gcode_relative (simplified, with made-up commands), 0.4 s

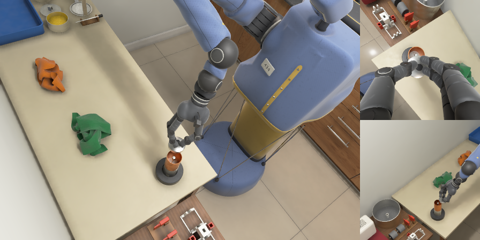R 652 14 219, 40 18 -90, 73 -65 20, 7, tips 0 -17 176, 15 8 177, -15 15 178. Base. Camera 1046 311 1113, -42 -34 -84, -81 57 17

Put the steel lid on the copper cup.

G91 G1 X21.6 Y26.8 Z-9.7 A-2.0 B-1.1 C0.1 S0.0
M100 (index) 0.0 -2.5 -0.1
M100 (middle) 0.0 -2.1 -0.1
